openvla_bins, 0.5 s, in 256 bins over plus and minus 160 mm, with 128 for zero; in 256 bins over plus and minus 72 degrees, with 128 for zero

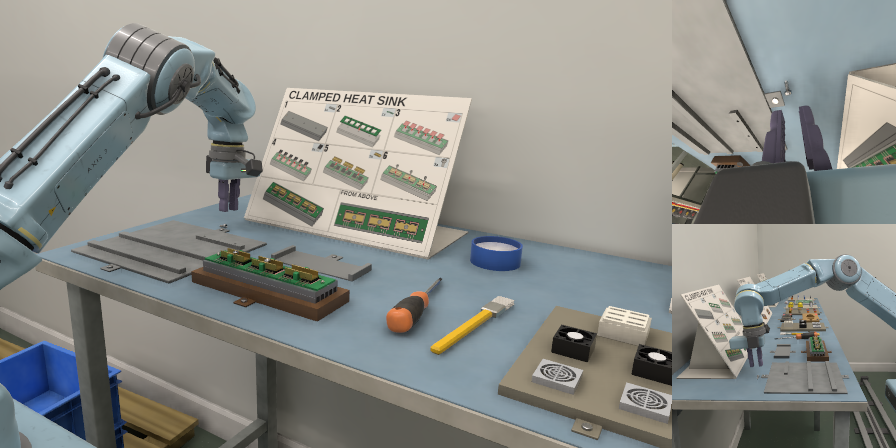R -216 -37 1142, -7 98 20, 57 -12 81, 16. Base. Camera 335, 2 -96 -28

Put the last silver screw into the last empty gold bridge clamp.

128 131 129 129 128 128 56 128 128 128
